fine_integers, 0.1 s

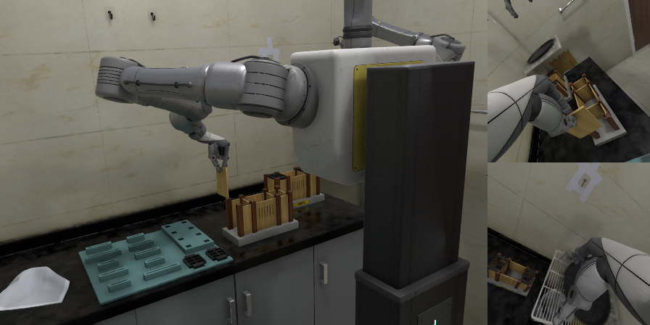R 634 -480 532, 0 0 -100, 99 -14 0, 104, tips 9 -10 133, 25 112 135, 7 113 135, -11 113 131. L 612 81 278, 1 -6 -100, -9 99 -6, 0, tips 17 -43 133, 18 -57 135, 7 -49 68, -11 -47 60. Base. Camera -608 692 647, 84 -48 -25, -51 -86 -5
63379,-48045,53221,23709,20589,42,10370,876,-997,13307,2489,11225,13492,652,11269,13534,-1137,11308,13134,61199,8124,27819,-1407,31327,-992,0,1740,-4326,13349,1818,-5701,13529,659,-4856,6811,-1091,-4700,6012,0,0,0

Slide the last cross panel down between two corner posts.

63372,-48051,53228,23707,20588,45,10370,877,-993,13309,2491,11221,13493,654,11266,13535,-1140,11305,13136,59727,4990,27769,-116,31409,-1098,0,2015,-6849,12191,2317,-3117,12243,656,-4800,6840,-1089,-4635,6023,6,1,2
